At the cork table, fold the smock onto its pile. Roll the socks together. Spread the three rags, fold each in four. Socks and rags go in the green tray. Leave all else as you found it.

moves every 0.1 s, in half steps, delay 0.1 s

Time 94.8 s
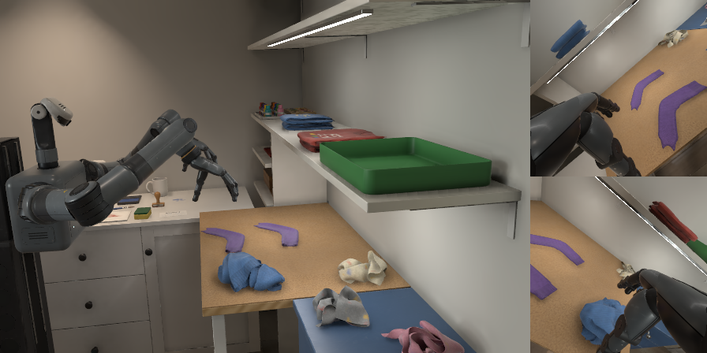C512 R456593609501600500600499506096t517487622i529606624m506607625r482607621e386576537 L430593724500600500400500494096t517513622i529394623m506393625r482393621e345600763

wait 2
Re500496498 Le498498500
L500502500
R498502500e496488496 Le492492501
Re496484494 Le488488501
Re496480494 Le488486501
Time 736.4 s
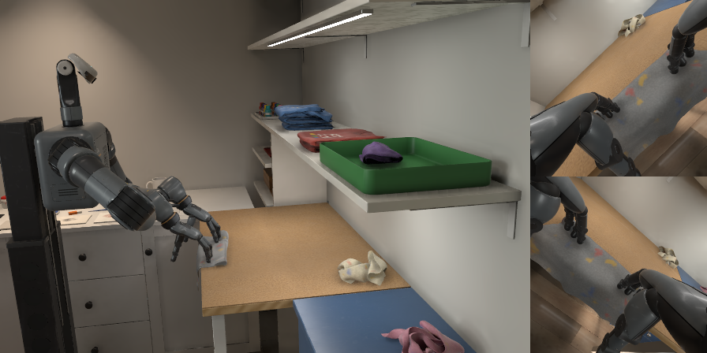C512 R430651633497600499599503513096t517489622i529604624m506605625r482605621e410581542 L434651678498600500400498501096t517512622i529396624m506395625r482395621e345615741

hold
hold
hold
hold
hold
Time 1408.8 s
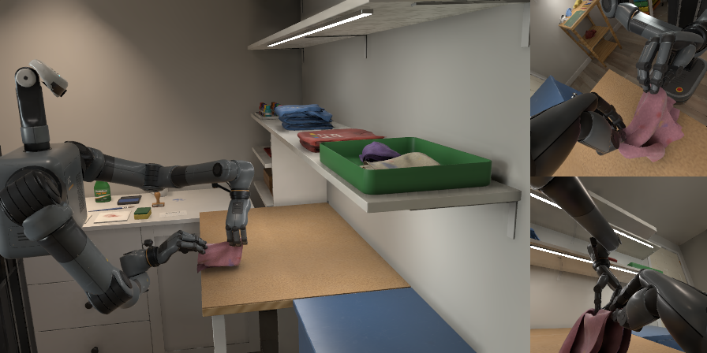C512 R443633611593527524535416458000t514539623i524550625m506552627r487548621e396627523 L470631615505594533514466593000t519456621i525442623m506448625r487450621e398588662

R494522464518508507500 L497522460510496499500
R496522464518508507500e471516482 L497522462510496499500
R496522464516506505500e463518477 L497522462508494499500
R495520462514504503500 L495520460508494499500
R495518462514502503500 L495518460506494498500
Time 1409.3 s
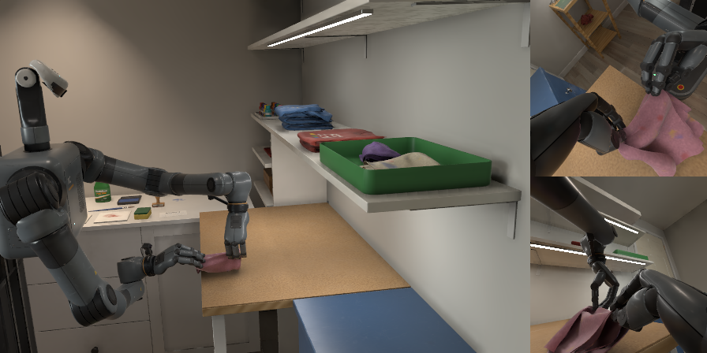C512 R442640600593530522537427442000t514539623i524550625m506552627r487548621e387632517 L469637604504590543508457590000t519456621i525441623m506448625r487450621e401591656

R495520462516500503500 L495520460506494498500
R495520462514500501500 L495520460506496500500
R495520460514500501500 L495516460506498500500
R495518460514500501500 L495516460506498498500
R495520462512500501500 L495516460504498498500
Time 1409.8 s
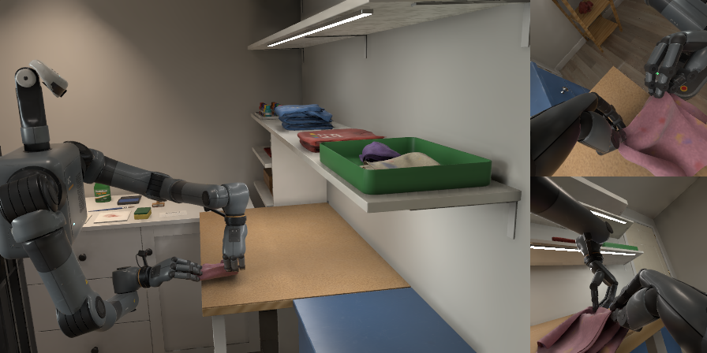C512 R441645590592528526538436433000t515539623i524550625m506552627r487548621e384634508 L467643593502588548504452587000t519456621i525441623m506448625r487450621e405593649

R496516466510500501500 L494514466504500500500
R498512472508500503500 L496510472
R497510480506502502500 L497508480502500500500
R497508486504502500500e487502491 L499504486
Re488502495 L499502492
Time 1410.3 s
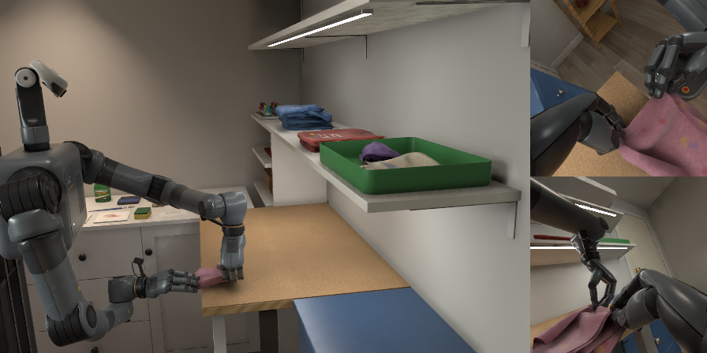C512 R440650580592527529539444427000t515539623i524550625m506552627r487548621e381634500 L466647584501585552503448585000t519456621i525441623m506448625r487450621e407595642

R500500498502500500500
hold
R500500500
hold
L500500500
L502504498
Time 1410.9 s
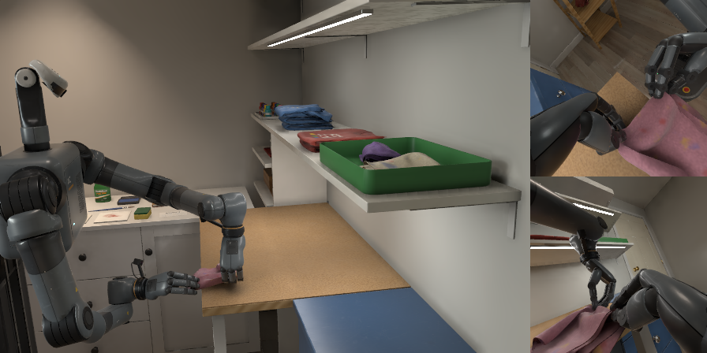C512 R440650579592527529539445426000t515539623i524550625m506552627r487548621e380635500 L466647583501585552503448585000t519456621i525441623m506448625r487450621e408595642

L504506498
L506506498
hold
hold
hold
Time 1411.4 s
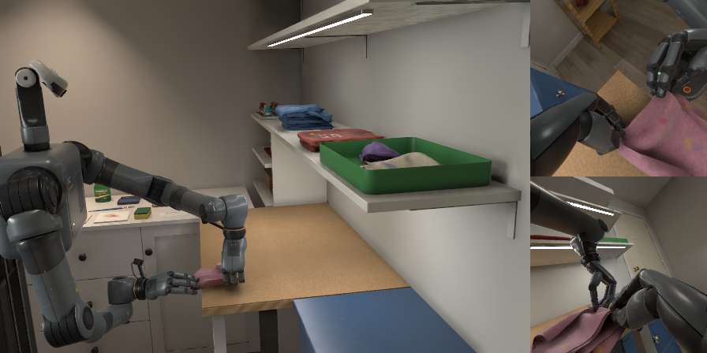C512 R440650579592526529539445426000t515539623i524550625m506552627r487548621e380635500 L467648582501585552503448585000t519456621i525441624m506448625r487450621e408595641

Lt501478489i499513495m500510495
Lt500489495i499507497m500503497r500495500
Lt498507500i500497500m500491499r499490500
Lt498517502i501492501m500489500r499486500
Lt497519503i501492502m500487500r499491499
Lt498517502i501494501m500490500r499492500
Lt499506501m500495500
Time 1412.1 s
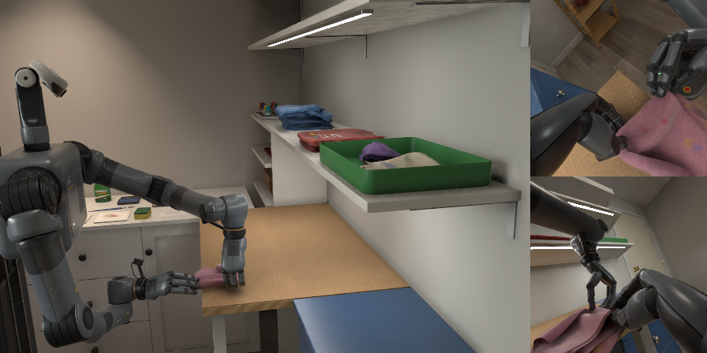C512 R440650579592526529539445426000t515539623i524550625m506552627r487548621e380635500 L467648583501585552503448585011t518466622i525437624m506439625r486438621e408595641

Lt500501500
Lt501498500
hold
Lt500499500
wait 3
L500498496
L503496492
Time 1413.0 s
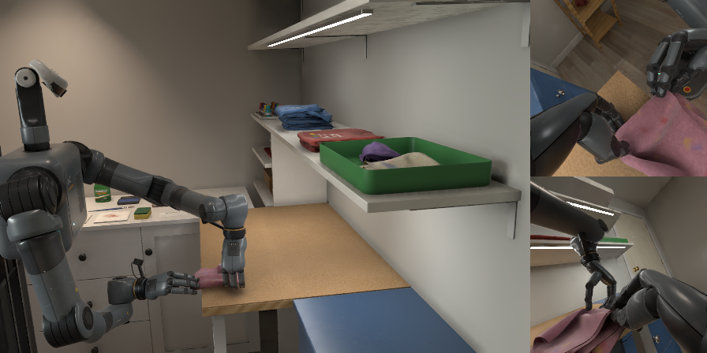C512 R440650579592526529539445426000t515539623i524550625m506552627r487548621e380635500 L467648582501585552503448585025t517474624i525433625m506433625r486433621e408595641

L503494486502500500500
L503492484
L505486482498498500500
L505480482492496499500
L505476484488494499500
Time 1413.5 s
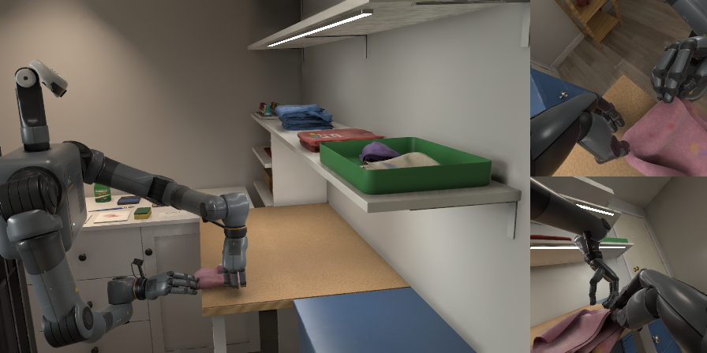C512 R440650579592526529539445426000t515539623i524550625m506552627r487548621e380635500 L468645578501586552502448586025t517474624i525433625m506433625r486433621e410594638

L507474488486492499500
L506474494484490499500
L504472502484488499500e493496522
L501472508484488499500
L501472510484488499500
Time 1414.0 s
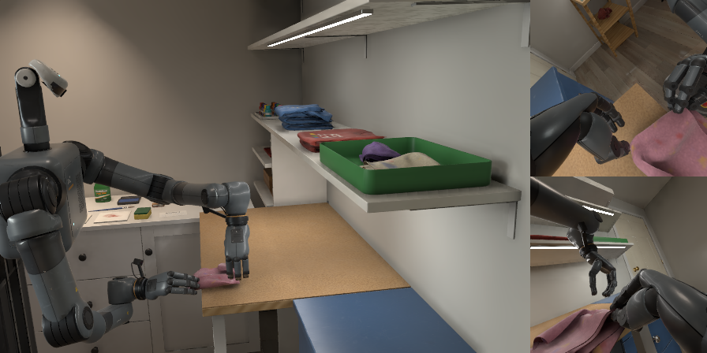C512 R440650579592526529539445426000t515539623i524550625m506552627r487548621e380635500 L469638576498592539494461592025t517474624i525433625m506433625r486433621e409594641

L501474514486488499500
L501474516488488499500
L501476518488488499500
L501478520488490497500
L499482520490492497500
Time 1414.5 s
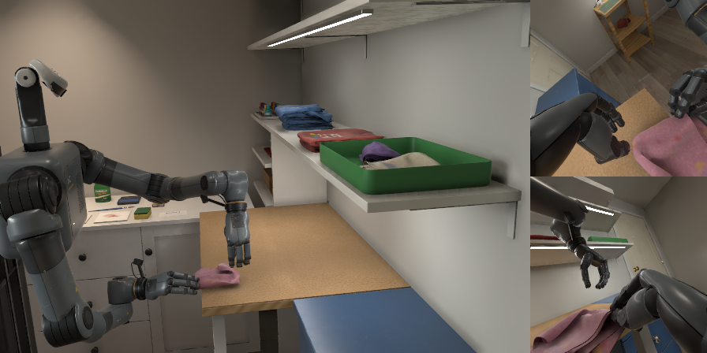C512 R440650579592526529539445426000t515539623i524550625m506552627r487548621e380634500 L470631580496596526483473595025t517474624i525433625m506433625r486433621e405594647

L499486516492492499500
L499490512496494500500
L499494508498496500500
hold
L500500502
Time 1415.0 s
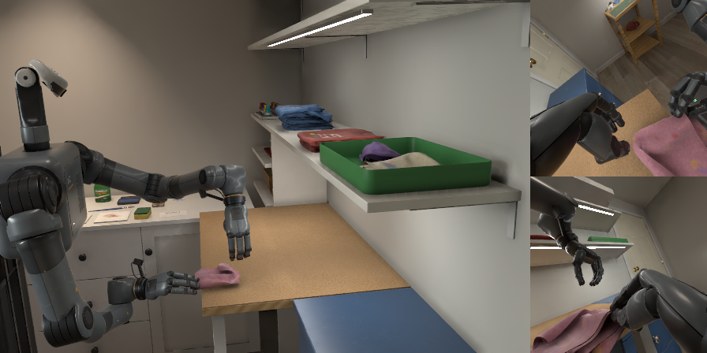C512 R440650579592526529539445426000t515539623i524550625m506552627r487548621e380634500 L469628583495598521477479595025t517474624i525433625m506433625r486433621e402595652

hold
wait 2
Le505478514
L500498500e508454527
Le510446525
L500498500498500500500t500502500i500498500m500498500r500497500e509448521
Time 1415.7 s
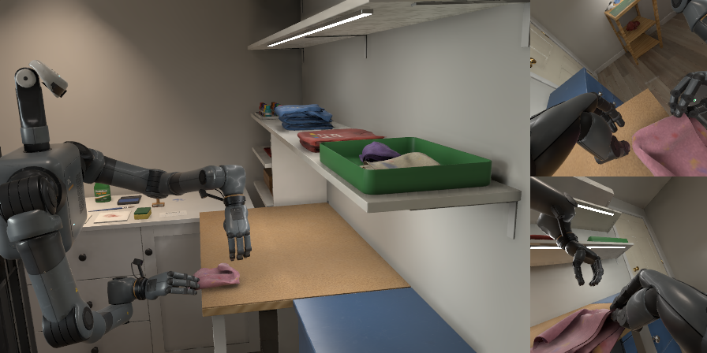C512 R440650579592527529539445426000t515539623i524550625m506552627r487548621e380635500 L469628584495598521477478595025t517474624i525433625m506433625r486433621e403590655

L500498502496496500500t500508500i501492500m500492500r499492500e501466518
L499496508494492498500t500513500i501487500m500487500r499487500e491492515
L497496512492486497500t500515500i501485500m500485500r499485500
L499494516490480497500
L499492518488476495500
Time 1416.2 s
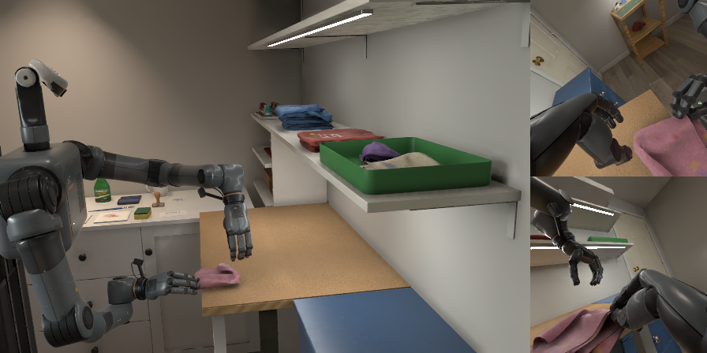C512 R440650579592526529539445426000t515539623i524550625m506552627r487548621e380634500 L469628585495598517471482594048t517485624i527420625m506420625r484420621e401584660

L497494522486470493500
L495494522487468491500
L495496522487468491500
L495498522487468491500
L495498520489468491500
